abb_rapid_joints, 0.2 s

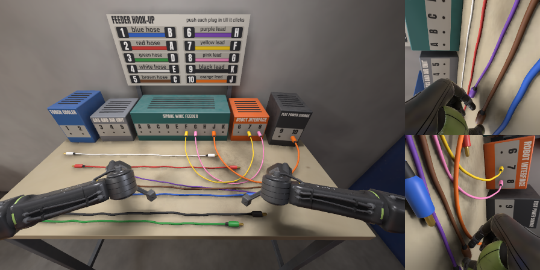R joints 65 52 -88 125 14 -106 50, 448 -303 19, 5 -71 -71, 100 6 2, 9, tips 15 30 124, 15 63 125, 7 43 75, -10 40 66, -21 39 60. L joints 57 57 -77 124 13 -104 44, 444 341 23, 0 71 -71, -100 0 0, 16, tips 16 -25 124, 15 -68 125, 7 -44 74, -10 -40 66, -22 -39 59. Torso joints 394. Base. Camera 109 1 516, 79 1 -62, 1 -100 0
T_ROB_R: MoveAbsJ [64.9,51.8,-87.9,124.5,14.5,-105.6,49.8], vmax, fine, tool0;
T_ROB_R: g_MoveTo 8.6;
T_ROB_R: Set_thumb [14.8,29.5,124.2];
T_ROB_R: Set_index [15.2,62.8,125.5];
T_ROB_R: Set_middle [6.5,43.4,74.7];
T_ROB_R: Set_ring [-9.7,39.9,65.6];
T_ROB_R: Set_little [-21.3,39.1,59.7];
T_ROB_L: MoveAbsJ [56.7,56.7,-76.6,124.3,13.2,-104.4,44.4], vmax, fine, tool0;
T_ROB_L: g_MoveTo 15.6;
T_ROB_L: Set_thumb [15.7,-25.4,123.7];
T_ROB_L: Set_index [15.5,-68.4,125.1];
T_ROB_L: Set_middle [6.7,-43.6,74.2];
T_ROB_L: Set_ring [-9.9,-40.5,65.8];
T_ROB_L: Set_little [-21.6,-39.4,59.3];
Set_torso [394.3];
Set_base [0.0,0.0,0.0];

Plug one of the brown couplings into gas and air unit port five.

T_ROB_R: MoveAbsJ [64.2,51.5,-88.2,123.9,13.8,-105.1,50.2], vmax, fine, tool0;
T_ROB_R: g_MoveTo 9.0;
T_ROB_R: Set_thumb [15.4,29.7,124.2];
T_ROB_R: Set_index [15.0,64.4,125.3];
T_ROB_R: Set_middle [6.6,43.5,74.5];
T_ROB_R: Set_ring [-9.7,39.8,66.6];
T_ROB_R: Set_little [-21.0,38.5,59.3];
T_ROB_L: MoveAbsJ [55.4,56.4,-77.2,123.4,11.8,-103.3,45.3], vmax, fine, tool0;
T_ROB_L: g_MoveTo 15.1;
T_ROB_L: Set_thumb [15.9,-25.8,123.7];
T_ROB_L: Set_index [15.4,-68.2,125.1];
T_ROB_L: Set_middle [6.6,-43.7,73.7];
T_ROB_L: Set_ring [-9.9,-40.4,65.9];
T_ROB_L: Set_little [-21.3,-39.5,59.2];
